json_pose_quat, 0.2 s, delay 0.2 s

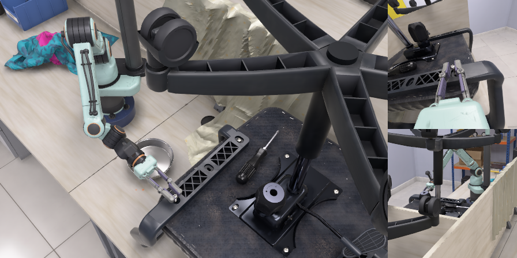R 478 242 1028, 67 72 -16, 73 -68 0, 11. Camera 910 288 1828, -61 1 -79, 1 100 0
{"arm": {"position": [0.478, 0.242, 1.028], "rotation": [0.258, -0.700, -0.305, -0.592], "gripper": 0.011}}

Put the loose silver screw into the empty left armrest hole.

{"arm": {"position": [0.478, 0.242, 1.021], "rotation": [0.257, -0.699, -0.305, -0.593], "gripper": 0.000}}
